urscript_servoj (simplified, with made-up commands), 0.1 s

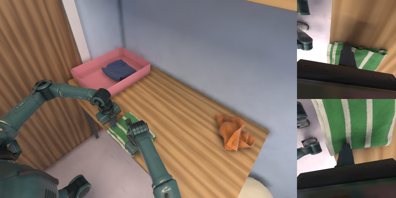R joints 99 31 -97 98 -84 77 -23, 475 -73 776, 8 14 -99, 100 -1 8, 0. L joints 87 35 -82 100 -93 92 154, 476 117 777, 8 -6 -100, 100 0 8, 0. Torso joints 181. Base. Camera 252 -340 1475, 50 47 -72, 70 -72 2
right: servoj([1.7319, 0.5335, -1.6990, 1.7179, -1.4609, 1.3497, -0.3960])
right: rq_move(255)
left: servoj([1.5262, 0.6115, -1.4280, 1.7418, -1.6267, 1.6021, 2.6965])
left: rq_move(255)
set_torso([0.181])
set_base([0.000, 0.000, 0.0000])

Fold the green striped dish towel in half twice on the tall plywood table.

right: servoj([1.7318, 0.5460, -1.7023, 1.7590, -1.4662, 1.3481, -0.3681])
right: rq_move(254)
left: servoj([1.5196, 0.6286, -1.4284, 1.7902, -1.6235, 1.6043, 2.7271])
left: rq_move(254)
